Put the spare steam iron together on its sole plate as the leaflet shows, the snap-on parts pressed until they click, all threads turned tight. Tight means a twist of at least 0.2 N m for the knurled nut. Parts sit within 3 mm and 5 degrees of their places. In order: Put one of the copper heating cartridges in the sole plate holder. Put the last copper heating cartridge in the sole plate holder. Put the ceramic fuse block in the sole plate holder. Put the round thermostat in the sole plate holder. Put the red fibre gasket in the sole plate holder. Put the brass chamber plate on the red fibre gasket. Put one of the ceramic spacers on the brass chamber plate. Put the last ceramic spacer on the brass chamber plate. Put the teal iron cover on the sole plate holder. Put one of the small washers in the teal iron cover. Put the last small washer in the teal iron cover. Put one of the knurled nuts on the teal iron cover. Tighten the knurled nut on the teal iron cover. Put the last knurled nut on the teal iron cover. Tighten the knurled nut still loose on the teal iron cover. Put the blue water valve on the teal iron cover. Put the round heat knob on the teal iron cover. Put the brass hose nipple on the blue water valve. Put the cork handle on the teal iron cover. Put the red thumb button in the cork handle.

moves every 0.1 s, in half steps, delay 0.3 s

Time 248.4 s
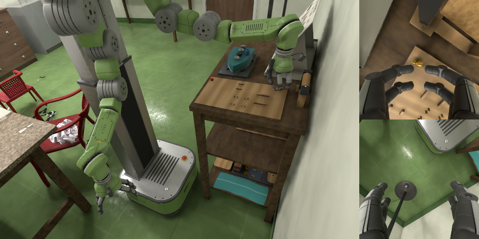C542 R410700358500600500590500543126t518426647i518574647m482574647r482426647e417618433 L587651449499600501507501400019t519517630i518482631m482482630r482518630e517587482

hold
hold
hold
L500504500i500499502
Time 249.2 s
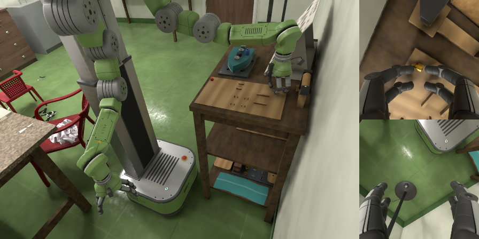C542 R410700358500600500590500543126t518426647i518574647m482574647r482426647e417618433 L587654450501600500507500400019t519517630i518483629m482482630r482518630e517589482

Li500499502
Lt500498500i500499502m500502500r500498500
Lt500496500i500499501m500505500r500495500
hold
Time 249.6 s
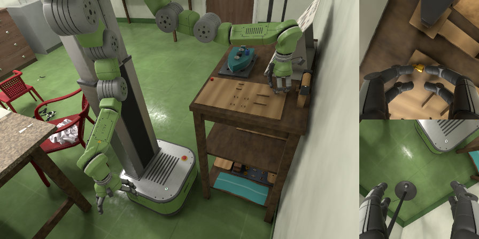C542 R410700358500600500590500543126t518426647i518574647m482574647r482426647e417618433 L588654450501600500507500400019t519517630i518482630m482482630r482518630e518589482

Lt499497500m500505500r500495500
Lt499502500m500505500r500495500
Lm500505500r500495500
Lt500502500m500505500r500495500
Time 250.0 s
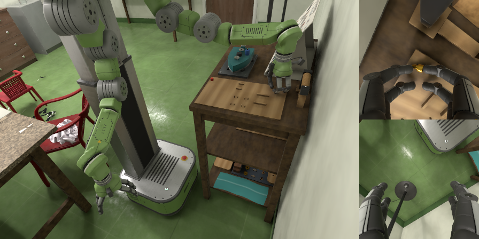C542 R410700358500600500590500543126t518426647i518574647m482574647r482426647e417618433 L588654450501600500507500400018t519514630i518481630m482486631r482514630e518589482

Lm500505500r500495500
Lm500505500r500495500
Lt500497499i500505498m500503498r500497498
Lt500496498i500506497m500504496r500497496
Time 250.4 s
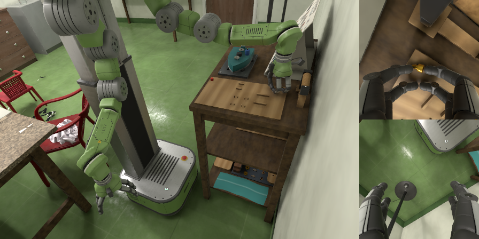C542 R410700358500600500590500543126t518426647i518574647m482574647r482426647e417618433 L588655450500600500506500400020t518516630i518481631m482492631r482508630e517589482

Lt500495498i500507497m500505496r500495496
Lt500494498i500508497m500506497r500494497
Lm500506497
Lt500494497i500510496m500507496r500493497
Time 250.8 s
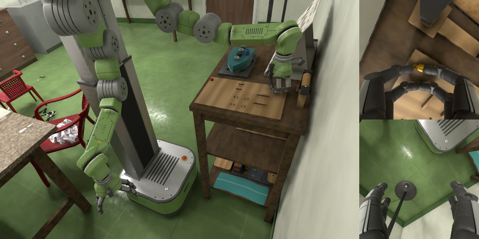C542 R410700358500600500590500543126t518426647i518574647m482574647r482426647e417618433 L588655450500600500506500400018t518515630i518482630m482494630r482507629e518589482

Lt500493497m500508496r500492496
Lt500493496i500512495m500508495r500492495
Lt500494497i500510496m500507496r500493496
Lt500498499i500504499m500503499r500497499
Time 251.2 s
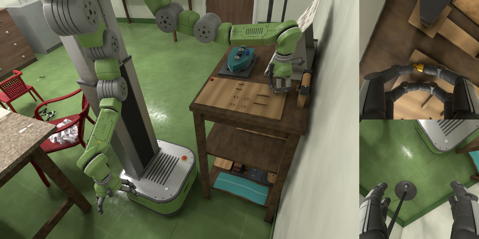C542 R410700358500600500590500543126t518426647i518574647m482574647r482426647e417618433 L588655450500600500506500400018t518515631i518482631m482494630r482506630e518589482

Lt500501500i500499500m500499500r500501500
hold
Lt500502500i500497500m500498500r500502500
Lt500503500i500497500m500498500r500502500
Lt500504500i500496500m500496500r500504500
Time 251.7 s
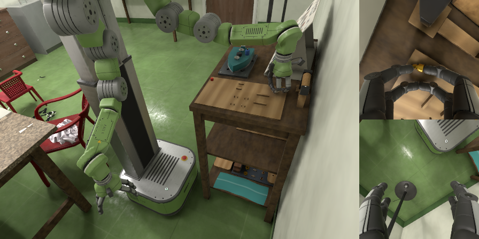C542 R410700358500600500590500543126t518426647i518574647m482574647r482426647e417618433 L588655450500600500506500400018t518515631i518482631m482494630r482507630e518589482

Lt500501500i500498500m500491500r500509500
Li500501500
Li500503499m500494500
Li500504499
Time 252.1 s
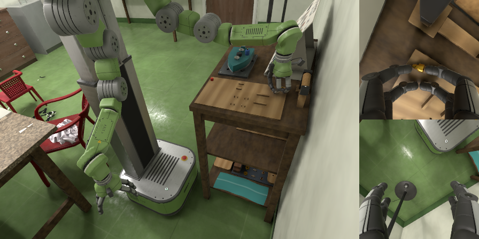C542 R410700358500600500590500543126t518426647i518574647m482574647r482426647e417618433 L588655450500600500506500400024t518518631i518479631m482491630r482509630e517589482

Li500504500
hold
Li500501500
hold
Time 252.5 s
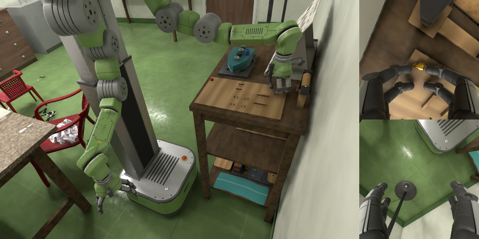C542 R410700358500600500590500543126t518426647i518574647m482574647r482426647e417618433 L588655450500600500506500400022t518518631i518480630m482483630r482517630e518589482

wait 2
L497482501
L497466501
L497458501
L496464503
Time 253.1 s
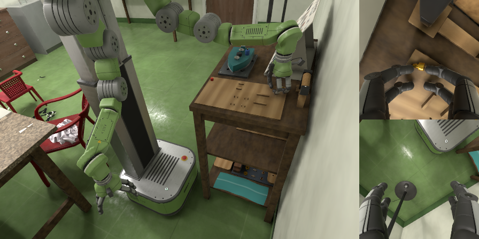C542 R410700358500600500590500543126t518426647i518574647m482574647r482426647e417618433 L588655450500600500506500400020t518518631i518482630m482483630r482517630e518589482

L499478502
hold
L499498502
hold
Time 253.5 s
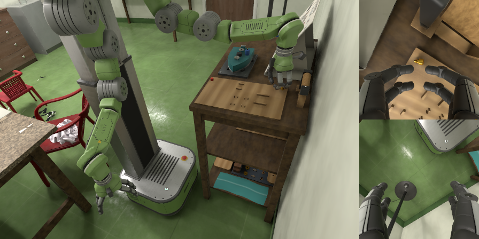C542 R410700358500600500590500543126t518426647i518574647m482574647r482426647e417618433 L587648450500600500506500400020t518518631i518482630m482483630r482517630e517587482

hold
L499502502
L499508502
L500516500
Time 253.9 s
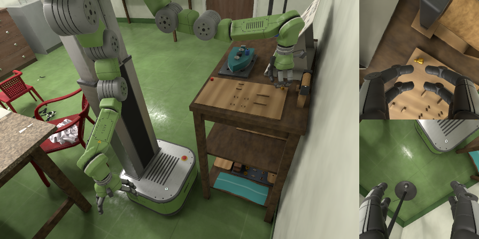C542 R410700358500600500590500543126t518426647i518574647m482574647r482426647e417618433 L588647450500600500506500400020t518518631i518482630m482483630r482517630e517586482

L502522501
L500524500
L499524502
L497520501
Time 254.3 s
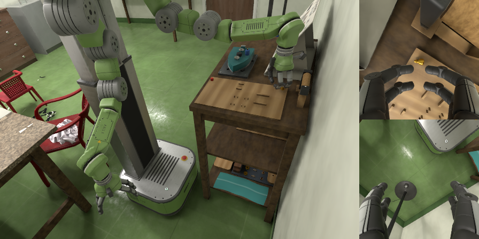C542 R410700358500600500590500543126t518426647i518574647m482574647r482426647e417618433 L588649450500600500506500400020t518518631i518482630m482483630r482517630e518587482

L497514501
hold
hold
L499502502t500499500i500500501
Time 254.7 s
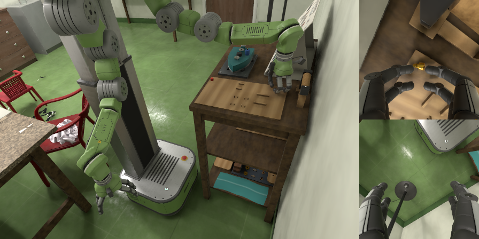C542 R410700358500600500590500543126t518426647i518574647m482574647r482426647e417618433 L588654450500600500506500400020t518518631i518482630m482483630r482517630e518588482

L499502502
Li500499501m500501500r500499500
Lt500495500m500505500r500495500
hold
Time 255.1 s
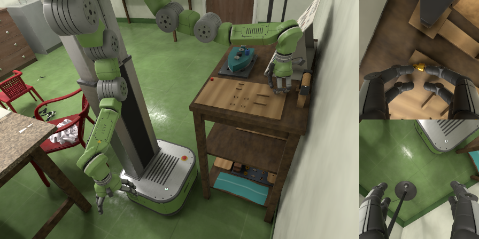C542 R410700358500600500590500543126t518426647i518574647m482574647r482426647e417618433 L588655450500600500506500400020t518518631i518483630m482483630r482517630e518589482

Lt500498500m500505500r500495500
Lt500501499m500505500r500495500
Lm500505500r500495500
Lm500505500r500495500
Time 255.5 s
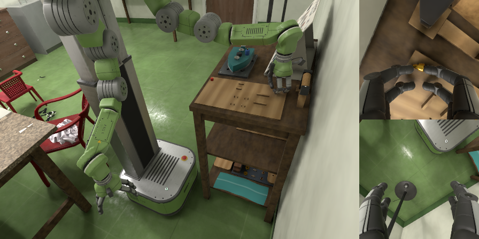C542 R410700358500600500590500543126t518426647i518574647m482574647r482426647e417618433 L588654450500600500506500400018t518515631i518482630m482486630r482514630e518589482

Li500499501m500505500r500495500
Lt500499499i500500501m500501499r500499499
Lt500495498i500506498m500505497r500496497
Lr500496497
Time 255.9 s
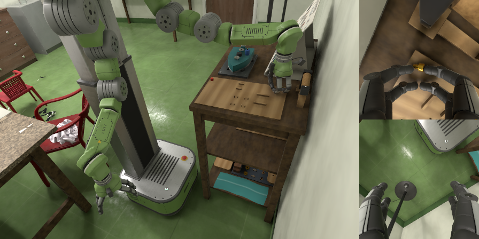C542 R410700358500600500590500543126t518426647i518574647m482574647r482426647e417618433 L588655450500600500506500400018t518516631i518482630m482492631r482508630e518589482

hold
Lt501495498i500507498r500495498
Li500507497m500505497r500494497
Lt500493497i500509496m500506496
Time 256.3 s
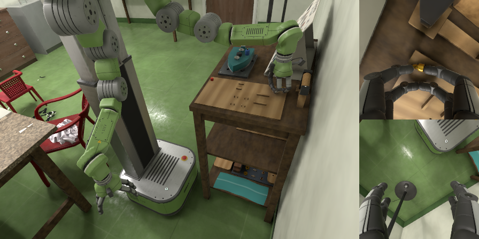C542 R410700358500600500590500543126t518426647i518574647m482574647r482426647e417618433 L588655450500600500506500400018t518515630i518482630m482494630r482506630e518589482

Lt500494497r500494497
Lt500497499i500504499m500503499r500497499
Lt500501500i500500501m500500501r500501500
Li500499500m500499500
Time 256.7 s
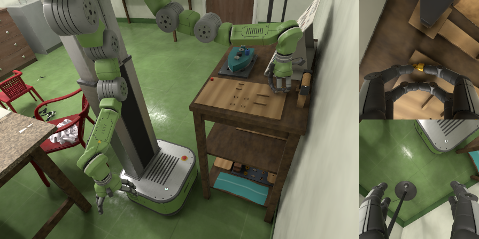C542 R410700358500600500590500543126t518426647i518574647m482574647r482426647e417618433 L588655450500600500506500400017t519515631i518482631m482494630r482506629e518589482

Lt500502500i500498500m500498500r500502500
Lt500503500i500497500m500497500r500502500
Lt500504500i500495500m500496500r500504500
Lt500502500i500497500m500493500r500507500
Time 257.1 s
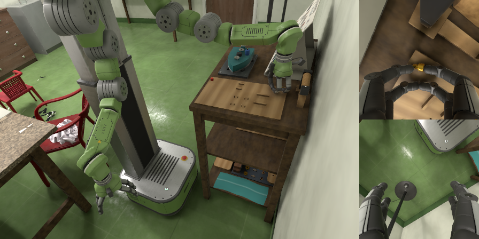C542 R410700358500600500590500543126t518426647i518574647m482574647r482426647e417618433 L588655450500600500506500400018t518516631i518482631m482493630r482507630e518589482

Lt500499500i500500499m500492500r500508500
Li500503500
Li500504500
Li500504500
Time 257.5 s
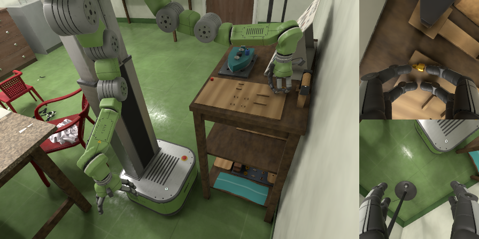C542 R410700358500600500590500543126t518426647i518574647m482574647r482426647e417618433 L588655450500600500506500400026t519519631i518478631m482488630r482513630e518589482

hold
hold
hold
hold
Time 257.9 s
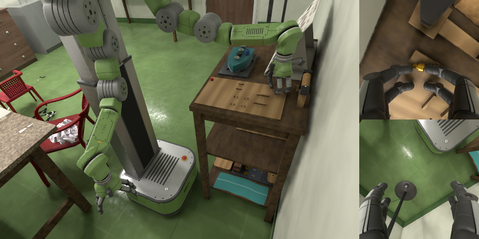C542 R410700358500600500590500543126t518426647i518574647m482574647r482426647e417618433 L588655450500600500506500400021t519518631i518481631m482483630r482517630e518589482

L497482501
L497464501
L500458500
L500462500
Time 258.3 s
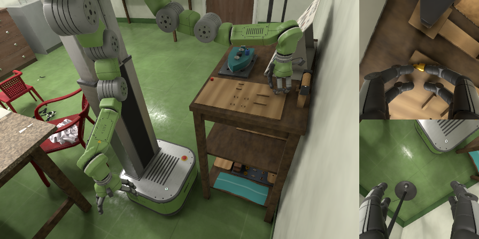C542 R410700358500600500590500543126t518426647i518574647m482574647r482426647e417618433 L588655450500600500506500400019t519518631i518482630m482483630r482517630e518589482

L500476500
L498492499499500502500
hold
L499498502
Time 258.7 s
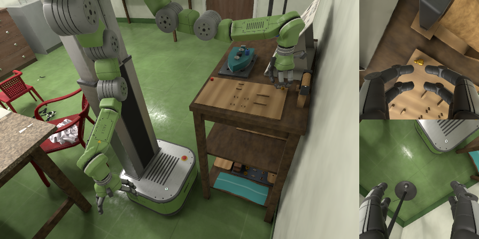C542 R410700358500600500590500543126t518426647i518574647m482574647r482426647e417618433 L588647450500600500506500400019t519518631i518483630m482483630r482517630e518586482

hold
L499502502
L500508500
L501514498
L501522498
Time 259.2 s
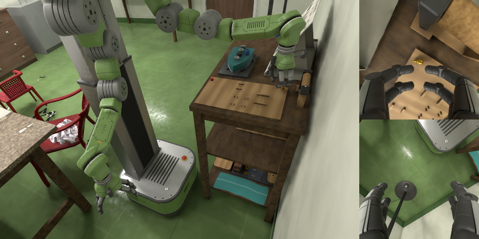C542 R410700358500600500590500543126t518426647i518574647m482574647r482426647e417618433 L588647449500600500506500400019t519518631i518483630m482483630r482517630e518586482

L500526500
L499526502
L499520502
L497514501
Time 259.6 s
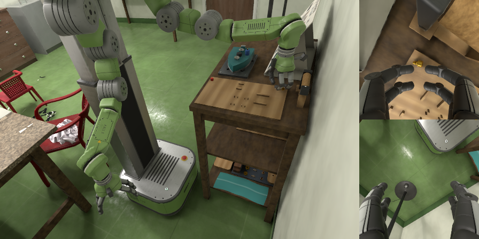C542 R410700358500600500590500543126t518426647i518574647m482574647r482426647e417618433 L589650449499600500506500400019t519518631i518483630m482483630r482517630e519586482

hold
hold
Li500499502
hold
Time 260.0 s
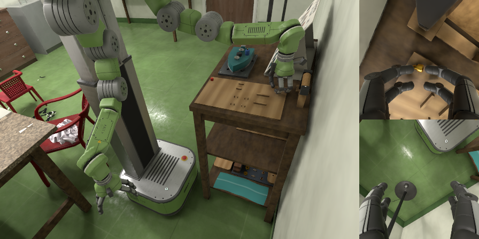C542 R410700358500600500590500543126t518426647i518574647m482574647r482426647e417618433 L589654449500600500506500400019t519518631i518483630m482483630r482517630e519588482

L497504501
L499504502
Li500499502
L499504502i500499503
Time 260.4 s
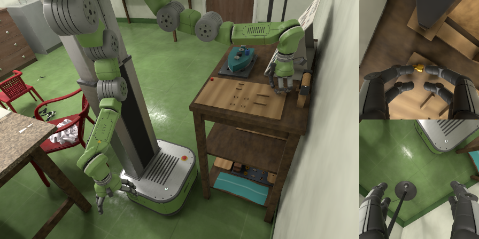C542 R410700358500600500590500543126t518426647i518574647m482574647r482426647e417618433 L589654449500600500506500400019t519518631i518483629m482483630r482517630e519588482

hold
hold
Lt500499499i500499502
Lt500495500i500499501m500505501r500496501
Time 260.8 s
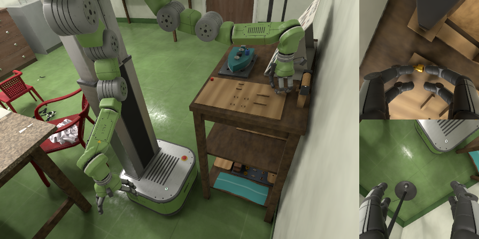C542 R410700358500600500590500543126t518426647i518574647m482574647r482426647e417618433 L589654449500600500506500400020t519518631i518482630m482483630r482517630e519587482

Lm500505500
Lt500496500m500505500r500495500
Lt500501500i500500501m500506500r500495500
Lm500505500r500495500
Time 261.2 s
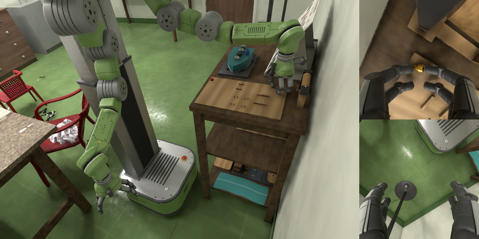C542 R410700358500600500590500543126t518426647i518574647m482574647r482426647e417618433 L589654449500600500506500400018t519516631i518482630m482484631r482517630e519587482

Lm500505500r500495500
Lm500505500r500495500
Lt500499499m500501499r500499499
Lt500496498i500505499m500504497r500496497
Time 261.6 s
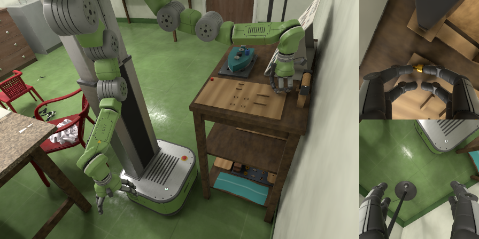C542 R410700358500600500590500543126t518426647i518574647m482574647r482426647e417618433 L589654449500600500506500400017t519515631i518482630m482490631r482511631e519587482

Lt500496498
hold
hold
hold
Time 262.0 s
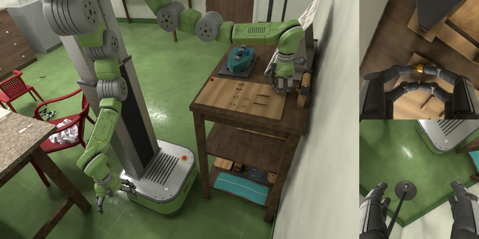C542 R410700358500600500590500543126t518426647i518574647m482574647r482426647e417618433 L589654449500600500506500400017t519515631i518482630m482493630r482507630e519587482

L499498502500500500500
hold
hold
Lt500496498i500505498m500504498r500496498
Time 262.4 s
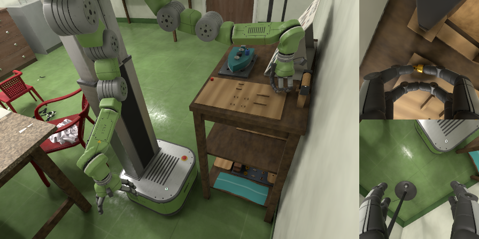C542 R410700358500600500590500543126t518426647i518574647m482574647r482426647e417618433 L589654449500600500506500400017t519514631i518482630m482494630r482507630e519587482

L499498502
hold
hold
Lt500496499i500503500m500505498r500495498
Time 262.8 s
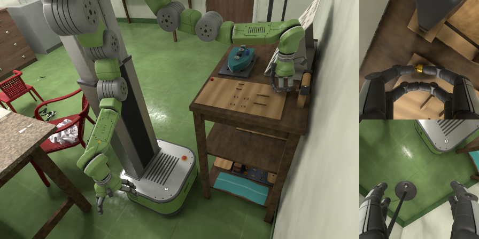C542 R410700358500600500590500543126t518426647i518574647m482574647r482426647e417618433 L590654449500600500506500400014t519514630i518484629m482494630r482507629e519587482

Li500502500
Lt500498499m500503498r500497498
Lt500500499i500500499m500500499r500500499
Lt500501500m500498500r500502500
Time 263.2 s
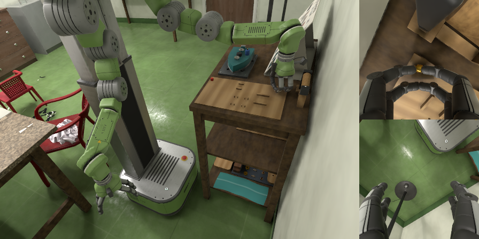C542 R410700358500600500590500543126t518426647i518574647m482574647r482426647e417618433 L590654449500600500506500400008t519511630i518487628m482494630r482506630e520587482

Lt500502500i500498500m500498500r500502500
Lt500503500i500497500m500497500r500503500
L497498501t500503500i500496501m500497500r500503500
Lt500504500i500494501m500494500r500506500
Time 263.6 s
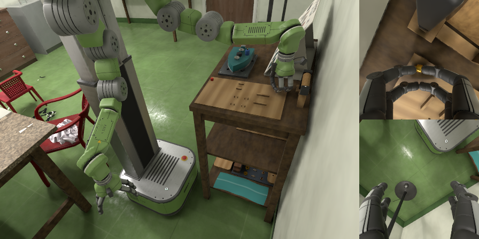C542 R410700358500600500590500543126t518426647i518574647m482574647r482426647e417618433 L590654449500600500506500400009t519512630i518487628m482493630r482508630e520587482

Li500494502m500492501r500507501
Lt500502501i500494502
Li500498502
Li500501501m500498500r500502500
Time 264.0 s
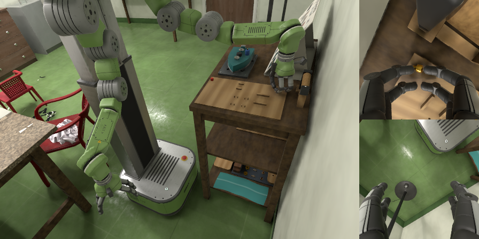C542 R410700358500600500590500543126t518426647i518574647m482574647r482426647e417618433 L590654449500600500506500400018t519516630i518482628m482488630r482512630e519587482

Li500504500
Li500504500r500501500
hold
hold
hold
